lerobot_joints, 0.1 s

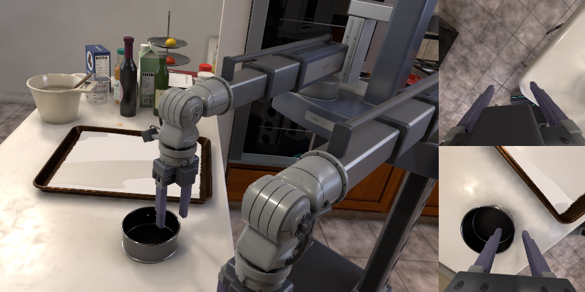R joints -6 123 123 0 -90 -79, 693 -102 48, 0 0 -100, -100 8 0, 46. L joints 0 155 187 0 -90 0, 793 170 48, 0 0 -100, 0 -100 0, 80. Torso joints 662. Camera 1099 324 531, -69 -56 -47, -68 73 12
{"right_j1.pos": -6.0, "right_j2.pos": 122.8, "right_j3.pos": 122.8, "right_j4.pos": 0.0, "right_j5.pos": -90.0, "right_j6.pos": -79.4, "right_grip.pos": 57, "left_j1.pos": -0.1, "left_j2.pos": 155.3, "left_j3.pos": 187.3, "left_j4.pos": 0.0, "left_j5.pos": -90.0, "left_j6.pos": 0.1, "left_grip.pos": 100, "t1.pos": 662.0}

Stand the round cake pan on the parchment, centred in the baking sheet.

{"right_j1.pos": -6.1, "right_j2.pos": 122.8, "right_j3.pos": 122.8, "right_j4.pos": 0.0, "right_j5.pos": -90.0, "right_j6.pos": -79.3, "right_grip.pos": 57, "left_j1.pos": 0.0, "left_j2.pos": 155.7, "left_j3.pos": 187.6, "left_j4.pos": 0.0, "left_j5.pos": -90.0, "left_j6.pos": 0.0, "left_grip.pos": 100, "t1.pos": 657.2}
